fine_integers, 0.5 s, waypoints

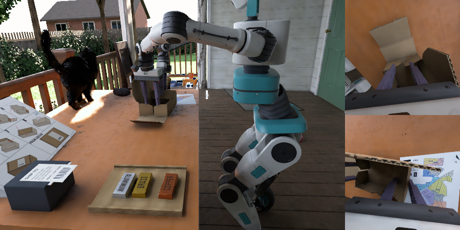R 527 -95 66, -1 30 -95, 4 -95 -30, 41. L 515 118 80, -1 -14 -99, 99 -14 1, 50. Base. Camera 127 1146 413, 25 -90 -35, -97 -25 -5
52742,-9544,6554,-28331,-659,107,4112,51483,11752,7988,22987,19916,-1565,5003,0,0,0

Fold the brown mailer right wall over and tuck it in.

53038,-9643,4251,-31242,-773,-2949,3578,51433,11728,7753,23058,19896,-1607,4985,-2,-7,-3
